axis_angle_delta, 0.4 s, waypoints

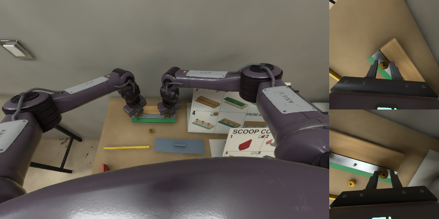R 483 -85 882, 0 0 -100, 24 -97 0, 34. L 509 84 882, 0 0 -100, 61 -79 0, 34. Base. Head -8 60. Camera 124 -9 1584, 49 -7 -87, -14 -99 0

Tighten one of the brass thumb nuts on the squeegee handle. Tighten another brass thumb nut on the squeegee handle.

right position: 0.0 0.0 0.0; rotation: 0.00 0.00 1.00 51.4
left position: -0.1 0.1 -0.1; rotation: 0.00 0.00 1.00 51.3
base: 0.0 0.0 0.0
head: -0.1 0.0
